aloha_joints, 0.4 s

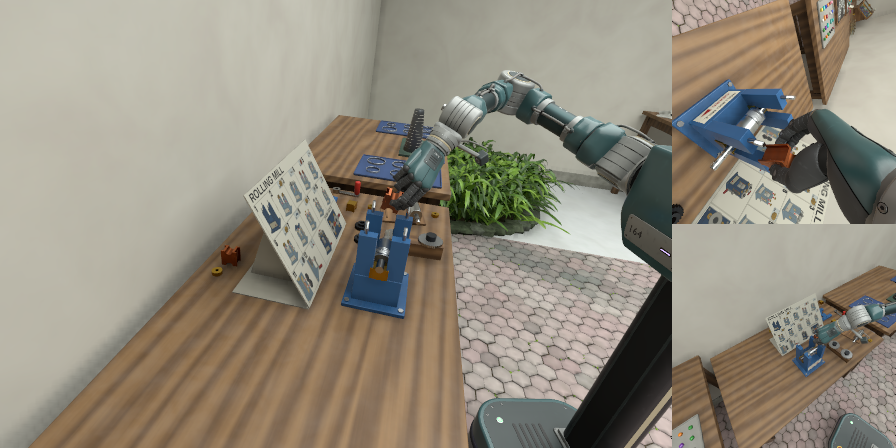R joints 119 56 -114 111 85 -47 -29, 577 -162 998, 51 -30 -80, 27 94 -18, 24, tips 16 28 124, 24 66 126, 7 67 125, -10 43 56, -22 42 51. Torso joints 615. Base. Camera 780 615 1362, -7 -87 -49, -100 4 8
[2.081, 0.978, -1.996, 1.944, 1.491, -0.824, -0.511, 0.25, 0.016, 0.028, 0.124, 0.024, 0.066, 0.126, 0.007, 0.067, 0.125, -0.010, 0.043, 0.056, -0.022, 0.042, 0.051, 0.615, 0.000, 0.000, 0.000]

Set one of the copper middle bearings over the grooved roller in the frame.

[2.073, 0.975, -1.997, 1.956, 1.472, -0.818, -0.489, 0.09, 0.017, 0.052, 0.116, 0.022, 0.054, 0.122, 0.006, 0.054, 0.120, -0.010, 0.043, 0.056, -0.022, 0.042, 0.051, 0.615, 0.000, 0.000, 0.000]
